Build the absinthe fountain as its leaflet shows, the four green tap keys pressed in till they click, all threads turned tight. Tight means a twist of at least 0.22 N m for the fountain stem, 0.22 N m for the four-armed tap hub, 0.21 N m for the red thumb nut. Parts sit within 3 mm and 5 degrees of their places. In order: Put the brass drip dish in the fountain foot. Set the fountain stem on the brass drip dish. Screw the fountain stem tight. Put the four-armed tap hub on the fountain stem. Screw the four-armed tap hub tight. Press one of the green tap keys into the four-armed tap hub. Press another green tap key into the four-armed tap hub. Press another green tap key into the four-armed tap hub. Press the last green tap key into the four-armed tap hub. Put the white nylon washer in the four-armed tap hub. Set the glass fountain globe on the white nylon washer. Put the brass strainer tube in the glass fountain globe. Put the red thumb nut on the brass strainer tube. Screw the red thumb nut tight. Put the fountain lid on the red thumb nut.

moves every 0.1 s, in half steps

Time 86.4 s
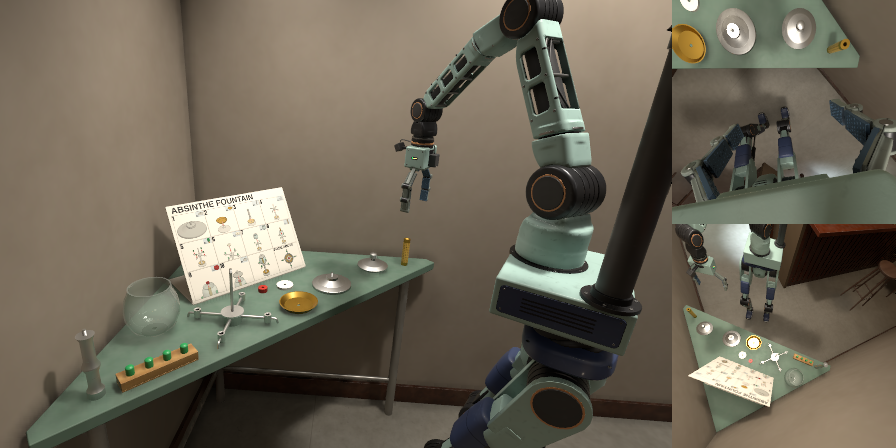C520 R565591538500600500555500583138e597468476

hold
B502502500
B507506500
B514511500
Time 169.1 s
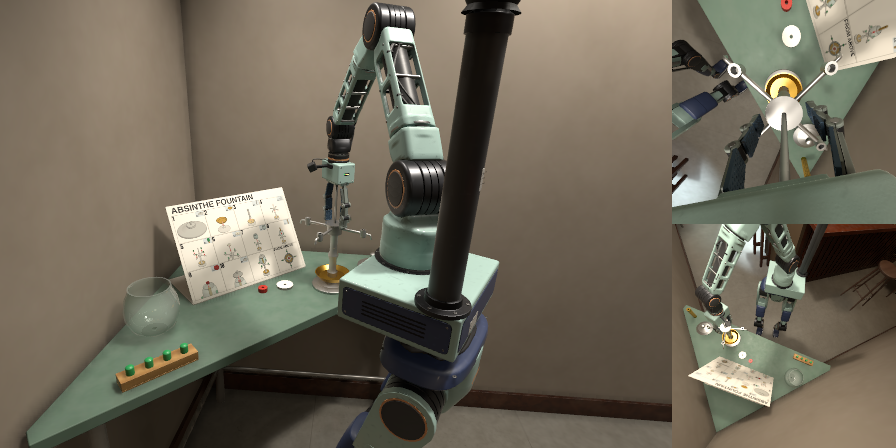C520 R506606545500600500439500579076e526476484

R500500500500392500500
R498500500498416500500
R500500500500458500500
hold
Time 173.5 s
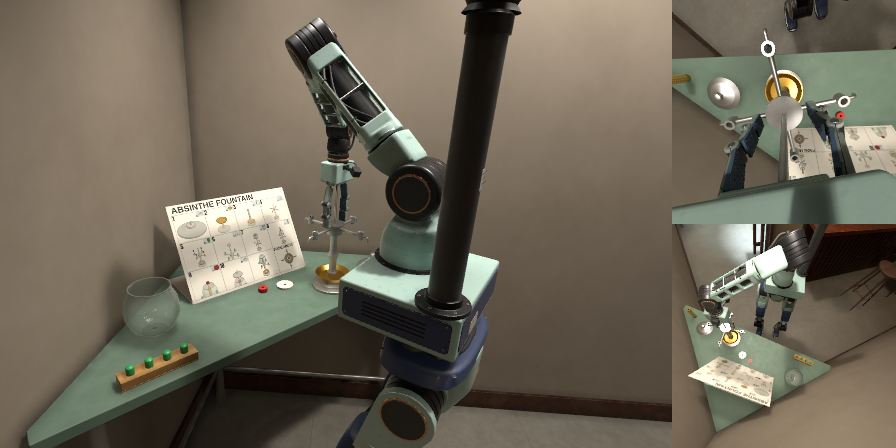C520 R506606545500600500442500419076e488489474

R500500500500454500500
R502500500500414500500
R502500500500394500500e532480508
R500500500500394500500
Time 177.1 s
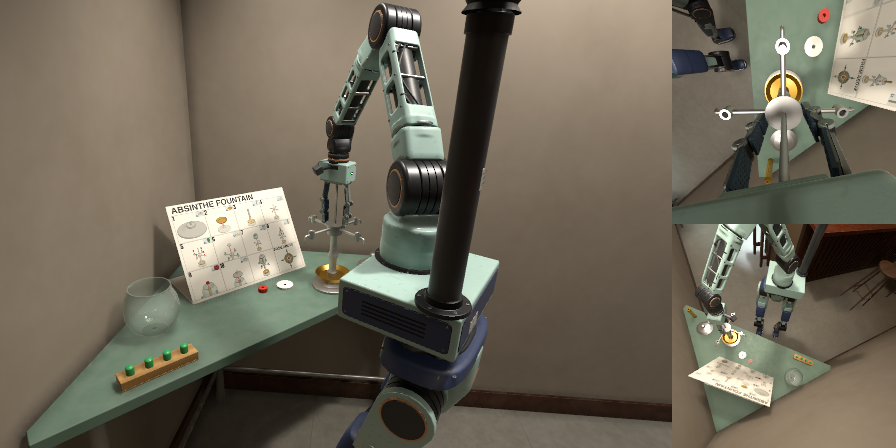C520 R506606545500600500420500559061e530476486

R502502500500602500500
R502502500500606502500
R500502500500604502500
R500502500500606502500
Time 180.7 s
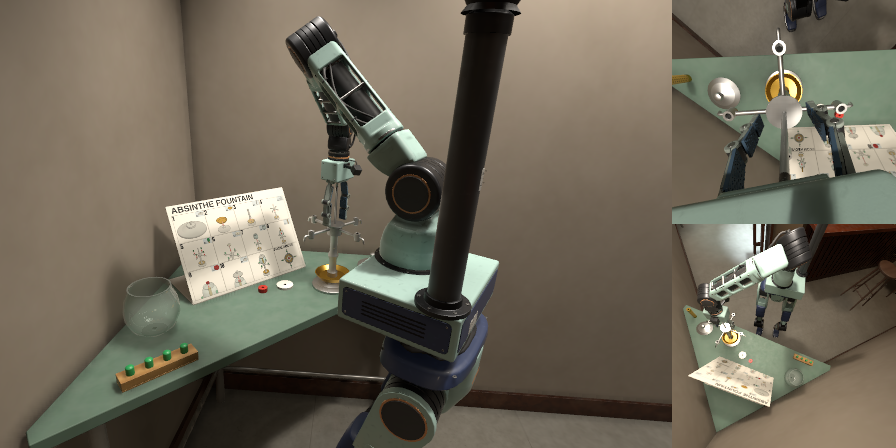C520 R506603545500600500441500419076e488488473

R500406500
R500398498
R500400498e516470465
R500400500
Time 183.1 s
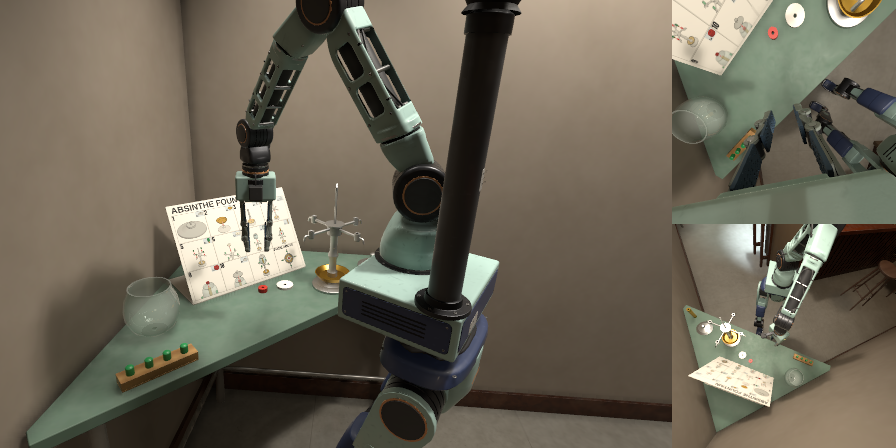C520 R454606487501600500597499523035e495472443

R446546439498430500500
R446546439500430500500e462524495
R446546441500430502500e462526493
R448548438498430502500
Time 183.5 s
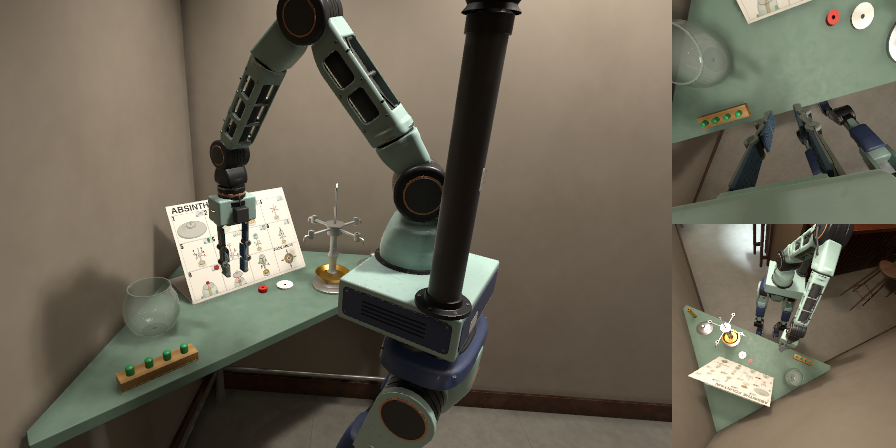C520 R442616474501600500572499569035e487477442

R446546441498432500500
R446548439500430500500
R446548439500430502500
R448546438500430502500
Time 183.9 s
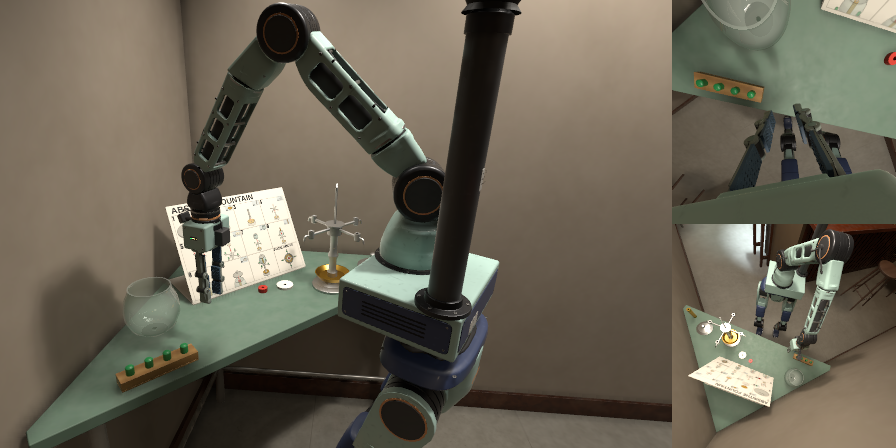C520 R430627461501600500528499596035e478485442

R448546440498430502500
R448546438498430500500
R454546449500440500500
R466544459500456502500
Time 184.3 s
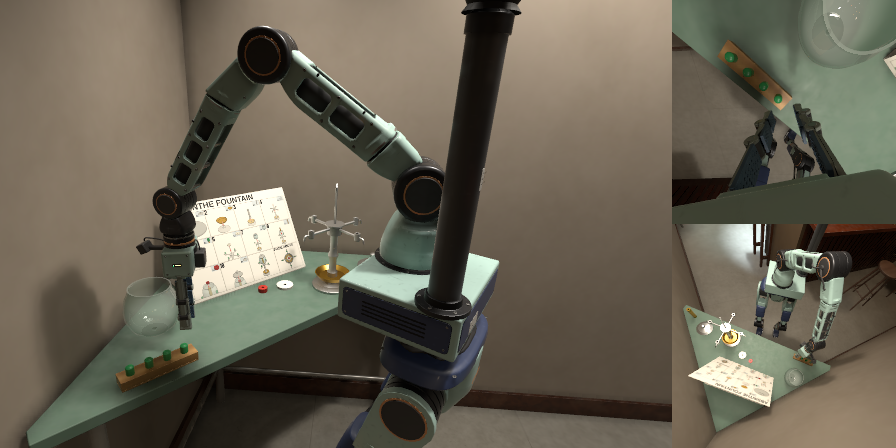C520 R420637449501600500480500598035e470494441

R480534477500474502500
R492520491
R498510498498498502500
hold
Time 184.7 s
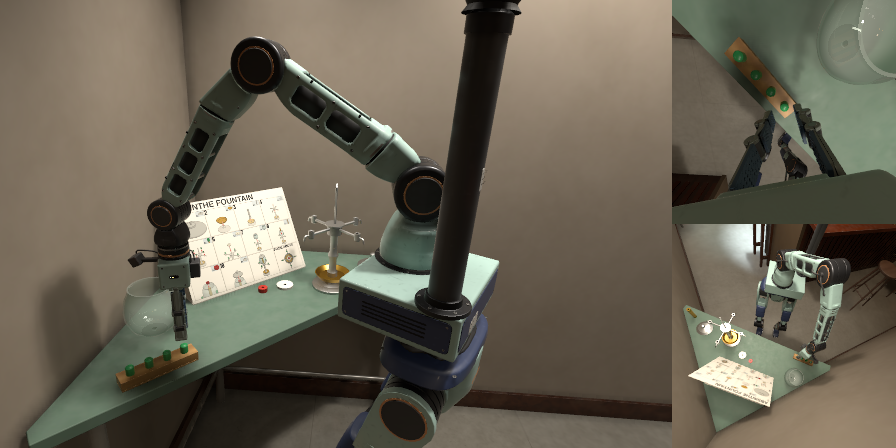C520 R418641447500600500472500596035e467498440

hold
hold
R502520500
R502540500
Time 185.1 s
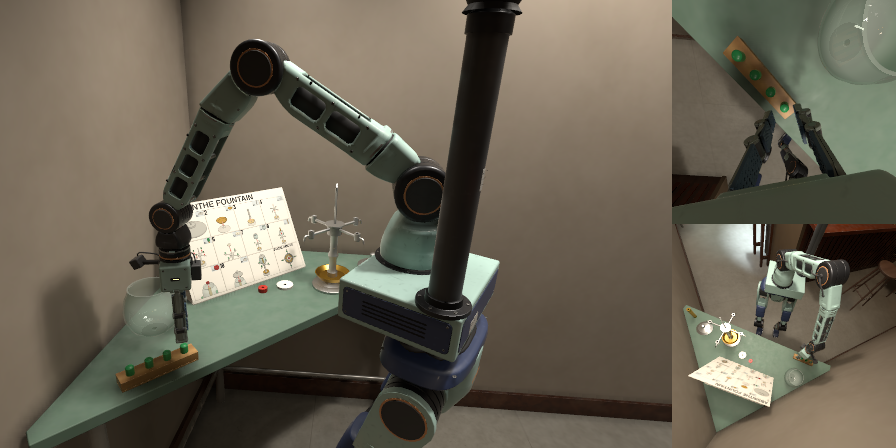C520 R418644447500600500472500596035e466499441

R502544500
R500536500
R502532502
R500530502
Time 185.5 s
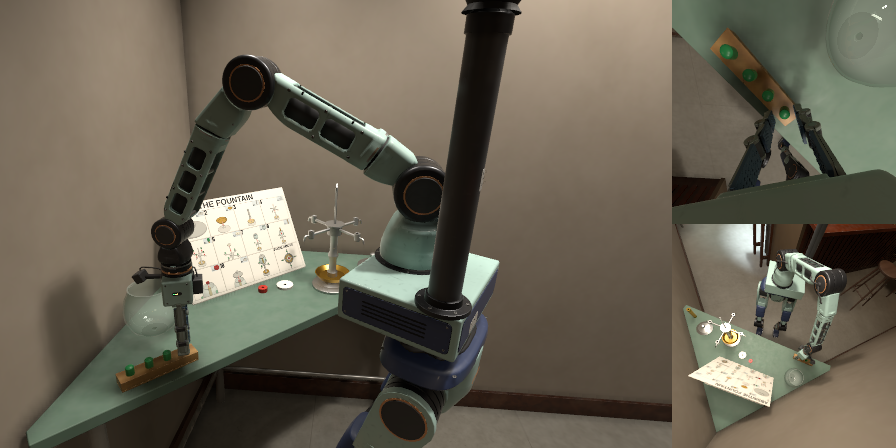C520 R418652447500600500472500596035e463506441

R498518500
hold
hold
R502500500500500500465
hold
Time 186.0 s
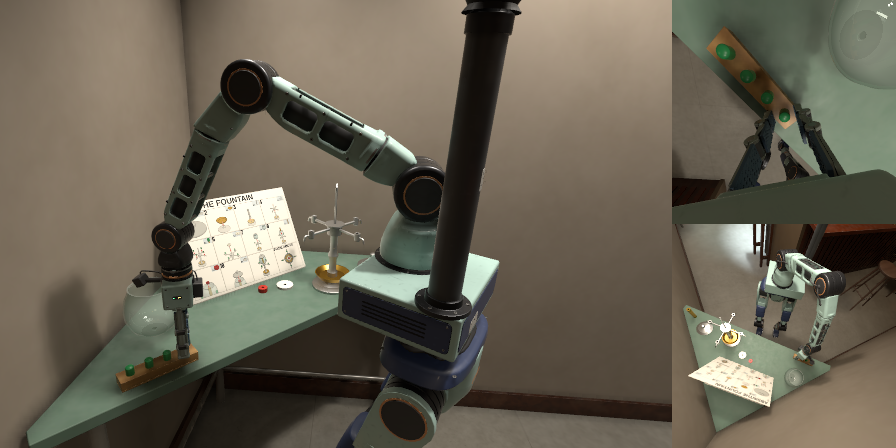C520 R418653447500600500472500596035e462507442

R500500500
hold
hold
hold
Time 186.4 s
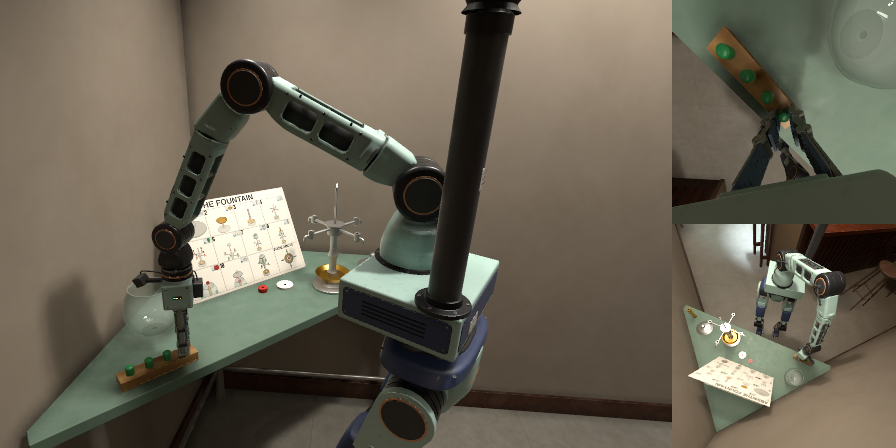C520 R418653447500600500472500596017e462507442

hold
hold
R500472500
R505444503
R528432517500506500500
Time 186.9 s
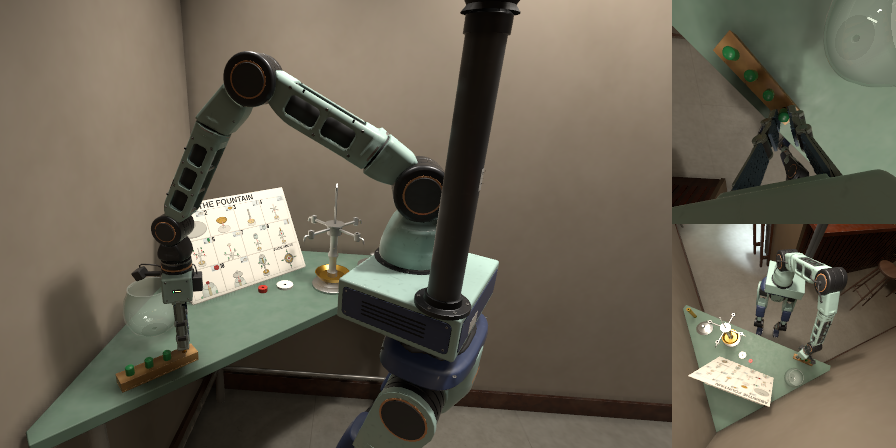C520 R418647447500600500472500596016e464502441

R553438535500512498500
R570448550500514498500
R580458557500516498500
R584460560500520498500
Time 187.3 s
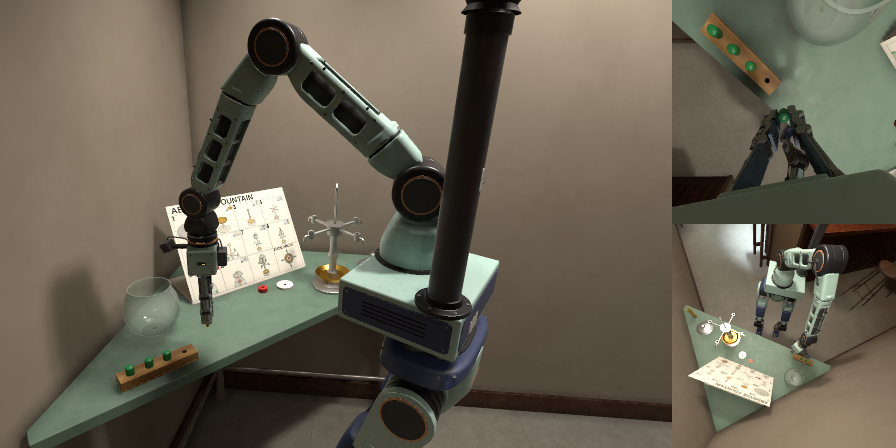C520 R433636457500600500483500598016e475489447

R582462560500522498500
R585462562500522498500
R583462562500524498500
R583460564502526498500
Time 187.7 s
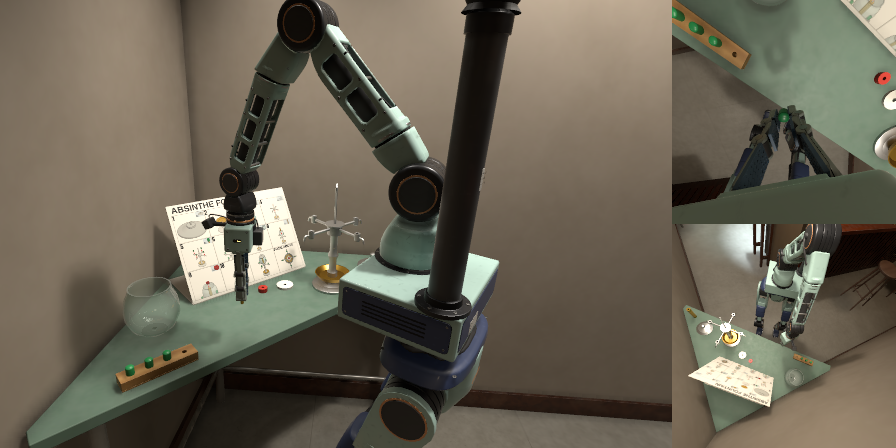C520 R451627470499600499500501600016e488479453

R581460564502528498500
R579462565500530498500
R577462567500530498500
R580460569500532500500e556472506
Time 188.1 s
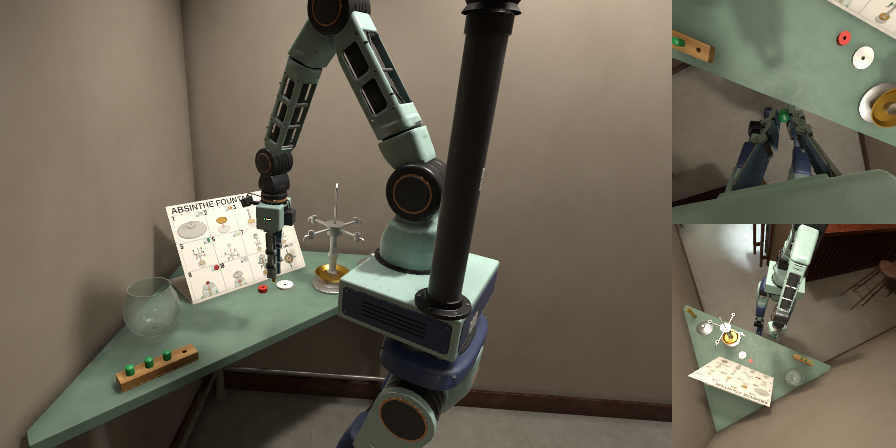C520 R469619484500600500522500598016e501471457

R579460567500532500500
R575460568502532498500
R576462569502532498500
R574462570500534498500
